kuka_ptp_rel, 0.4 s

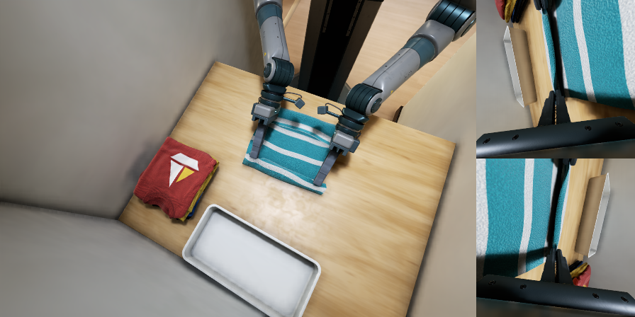R joints -11 5 -22 103 -31 -47 -48, 535 -150 42, 78 -8 -62, 61 -9 78, 4. L joints -3 7 -30 98 -16 -43 -60, 565 62 43, 77 -17 -62, -61 9 -78, 4. Torso joints 921. Camera 789 -23 812, -27 -21 -94, -31 94 -12

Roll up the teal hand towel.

R: PTP_REL {A1 -0.46, A2 0.17, A3 -0.47, A4 1.02, A5 2.32, A6 -3.06, A7 -1.24}
R: GRIP(0.0)
L: PTP_REL {A1 -0.29, A2 0.79, A3 -0.67, A4 1.21, A5 2.24, A6 -3.30, A7 -0.71}
L: GRIP(0.0)
